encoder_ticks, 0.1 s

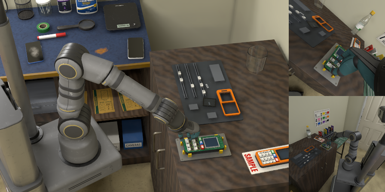R joints 31 -2 -15 125 33 35 -43, 365 -213 56, -4 19 -98, 91 -39 -11, 8, tips 13 25 105, 13 54 105, 6 37 62. Torso joints 491. Base. Camera -300 -1044 1305, 37 61 -70, 85 -53 -1
2397,2027,1874,3473,2420,2446,1559,8,13,25,105,13,54,105,6,37,62,491,0,0,2048

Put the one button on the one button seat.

2338,2008,1956,3486,2317,2371,1755,8,13,26,105,13,53,105,6,37,62,492,0,0,2048
